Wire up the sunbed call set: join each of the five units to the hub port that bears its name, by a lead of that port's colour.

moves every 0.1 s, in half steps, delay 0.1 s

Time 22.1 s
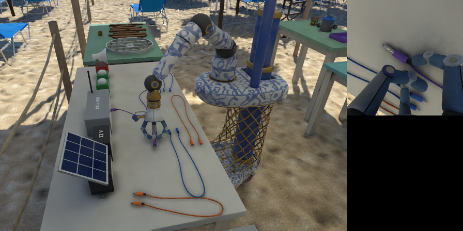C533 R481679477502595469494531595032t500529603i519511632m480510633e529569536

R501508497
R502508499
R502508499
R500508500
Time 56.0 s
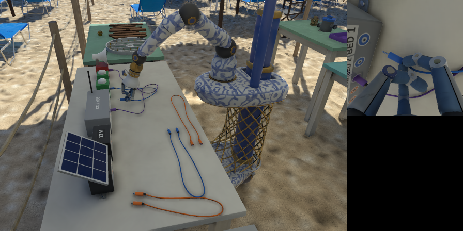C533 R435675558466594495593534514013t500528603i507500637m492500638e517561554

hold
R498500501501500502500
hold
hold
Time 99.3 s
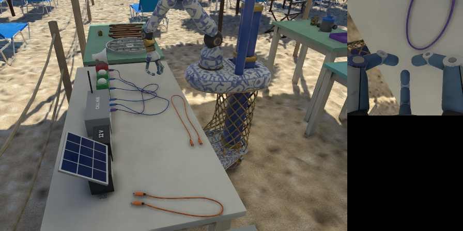C533 R476668627522594475435533568026t500479633i518511632m482511633e510546622

R534512504503566501500e522484504
R521512503503544501500
R510508501500522500500
R503502501500506500500
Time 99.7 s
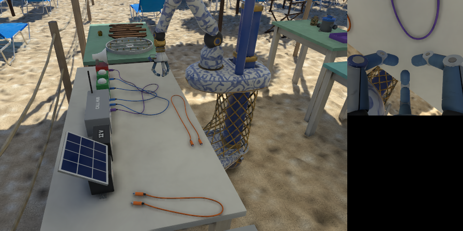C533 R483671627507595470477531592026t500479633i518511632m482511633e515542624

hold
hold
hold
B500503500
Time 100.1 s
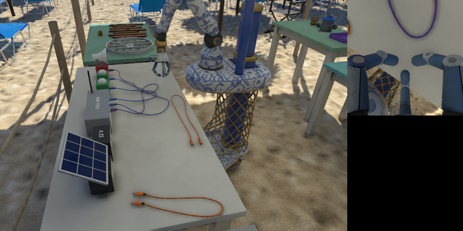C533 R484671627506595469479531593026t500479633i518511632m482511633e515541624

B500507500
R501500497 B500512500
B500517500
B500521500
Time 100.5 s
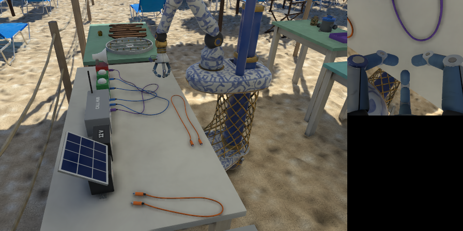C533 R484671624506595469479531593026t500479633i518511632m482511633e516542621

B501526500
B501530500
B501535500
B500539500
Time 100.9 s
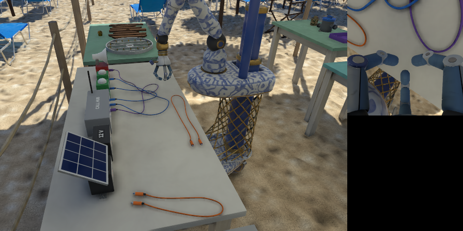C533 R487671612506595469479531593026t500479633i518511632m482511633e518542611

B500542500
B500545500
B501549499
B501551499
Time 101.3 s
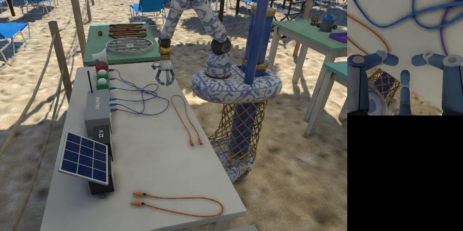C533 R491671594506595469479531593026t500479633i518511632m482511633e522542593

B501553500
B501555500
B501557500
B500558500
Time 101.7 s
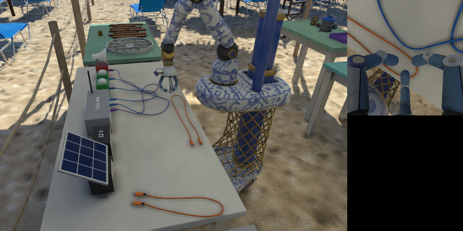C533 R496671572506595469479531593026t500479633i518511632m482511633e527542571

B500559500
B501559500
R500500500 B501559500
B501558500
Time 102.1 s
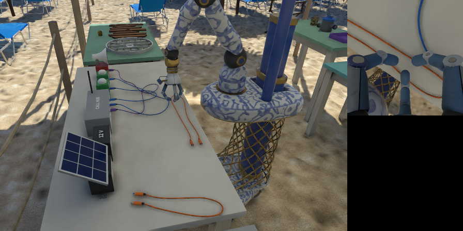C533 R502671547506595469479531593026t500479633i518511632m482511633e532542547

B501557499
B501555500
B501553500
B501551500
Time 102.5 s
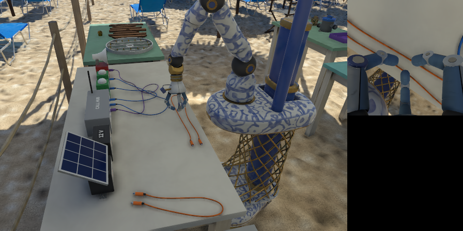C533 R507671524506595469479531593026t500479633i518511632m482511633e538542523

B500549500
B500546500
B501543500
B501539499
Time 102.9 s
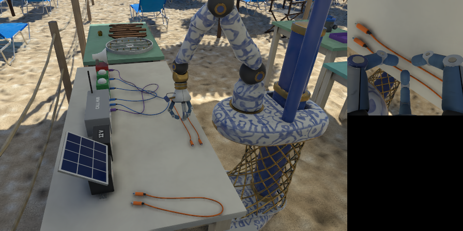C533 R512671504506595470479531593026t500479633i518511632m482511633e543542502

B500535500
B500530500
B500526500
B501522500
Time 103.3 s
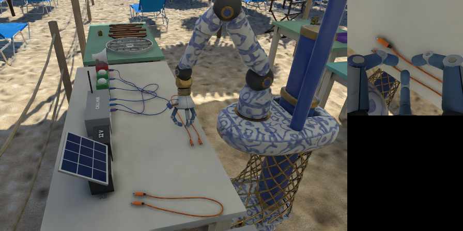C533 R515671489506595470479531593026t500479633i518511632m482511633e546542487

B501517500
B500512500
B500507500
hold
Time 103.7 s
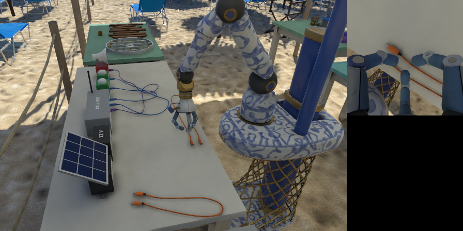C533 R516671483506595470480531593026t500479633i518511632m482511633e547542480

hold
hold
hold
hold
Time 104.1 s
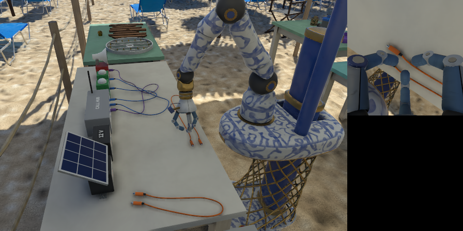C533 R516671483506595469479531593026t500479633i518511632m482511633e547542479

hold
Rt500510504
Rt500516504
Rt500522495
Rt500526483
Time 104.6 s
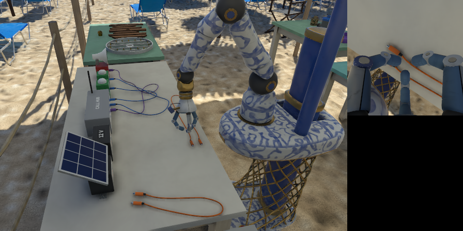C533 R516671483506595469480531593021t500487636i518511632m482511633e547542479

Rt500525480
Rt500522478
Rt500517480
Rt500510487
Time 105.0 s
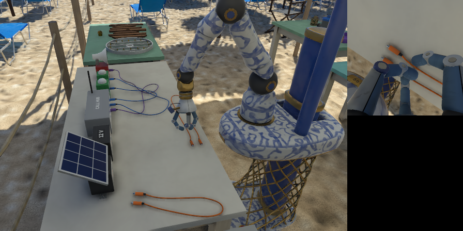C533 R516671483506595469480531593024t500518615i518511632m482511633e547542479

hold
hold
R506508494
R513520487500498500500
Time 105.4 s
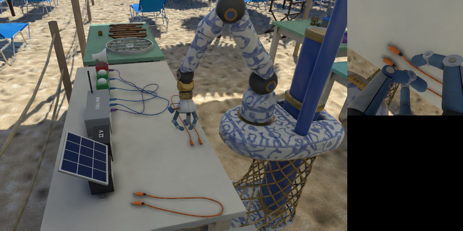C533 R516671483506595469480531593031t500528603i518511632m482511633e547542479

R518534481502496499500
R520540477501496497500
R518536481
R512526489500498500500
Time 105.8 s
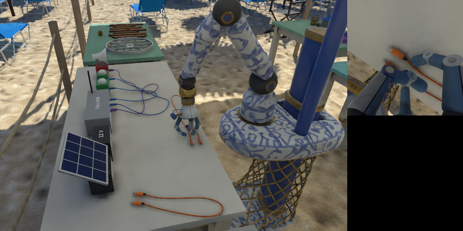C533 R520678479507595470478531592031t500528602i518511632m482511633e544544478

R506518494
R501514494
R501508497
hold
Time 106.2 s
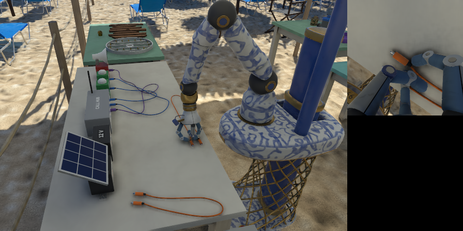C533 R521682477508595470477531592031t500528603i518511632m482511633e540547478

R502500499
hold
R500500500
hold
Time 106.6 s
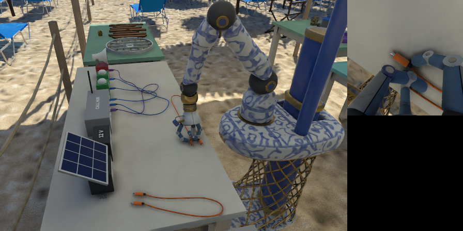C533 R522683477508595470477531592031t500528602i518511632m482511633e540547478

Ri491494502m509495502
hold
Ri490495502m510495502
Ri490495501m510495501
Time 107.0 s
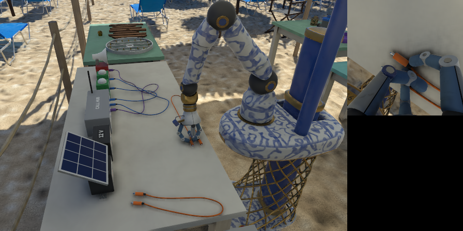C533 R522683477508595470477531592022t500528603i513507634m487507634e540547478

Ri490495501m510495501
Ri488495499m511495500
Ri486496496m513496497
Ri486498495
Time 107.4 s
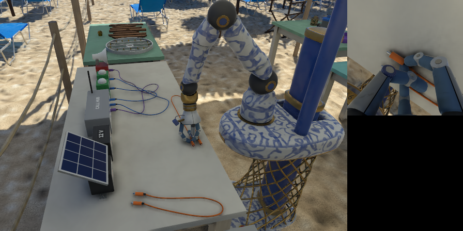C533 R521682477507595470477531592014t500528602i508501638m492502638e540547478

Rt500500499m513499495
hold
hold
R496484498
R486462504500504500500
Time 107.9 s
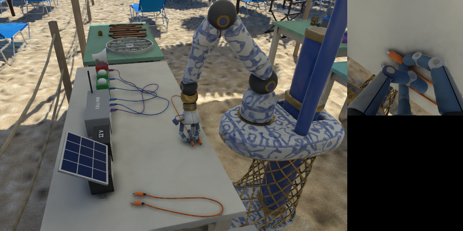C533 R521682477508595470477531592014t500528602i508500640m492501640e541547478

R458444528500520500500t500500501
R431440548497538499500
R415454560497554499500
R408472564500564500500m514498492
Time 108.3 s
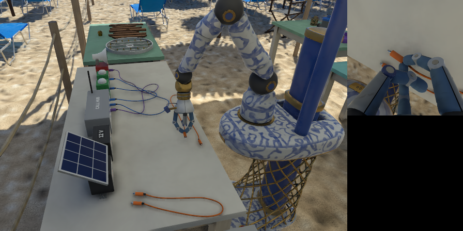C533 R511670484502595468495532595013t500528602i507500640m492501641e546543479

R407486562500570500500
R406494561498574501500t500500499
R405500559499574503500
R404504557499574503500e459534493
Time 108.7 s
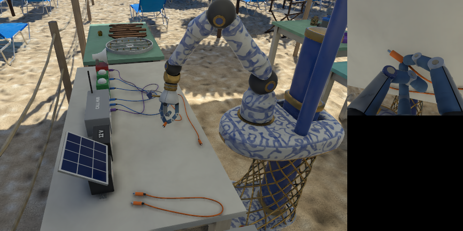C533 R490668497486595471543532584013t500528602i507500640m492501641e540546481

R401508554499574503500
R399512551499572503500
R396516550501568504500
R393518545501562504500
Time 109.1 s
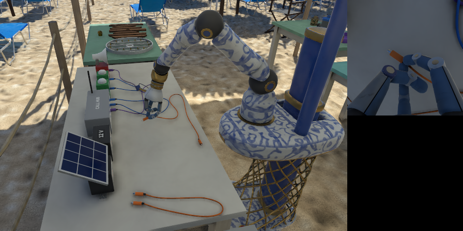C533 R469670509473594481580533551013t500528602i507500640m492501641e531555480

R394520535502552503500
R397522526502538503500
R418520511501522504500
R446514502
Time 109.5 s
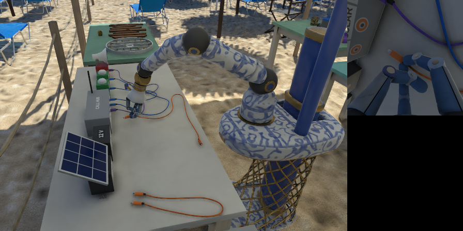C533 R446674516468594492592533522013t500528602i507500640m492501641e520569478

R473506499501502502500
hold
hold
hold
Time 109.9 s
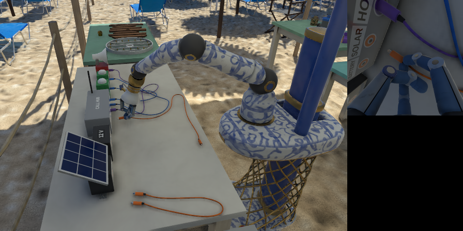C533 R441675517467594493592533520013t500528602i507500640m492501641e517574479

R496494501499502510500
R492488503498504518500
R492488503496504519500e508482509
R489490502497502514500e504490507
